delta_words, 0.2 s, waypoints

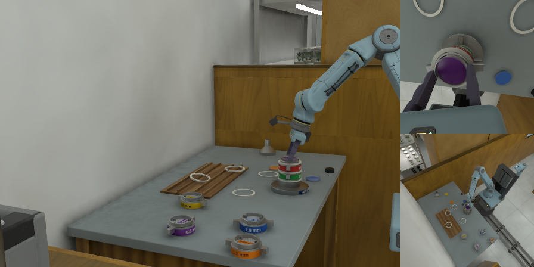R 306 378 1532, -33 94 4, 12 0 99, 54. Base. Camera 505, 0 19 98, 100 2 0

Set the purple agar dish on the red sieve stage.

R down 1 close 3 B500500500
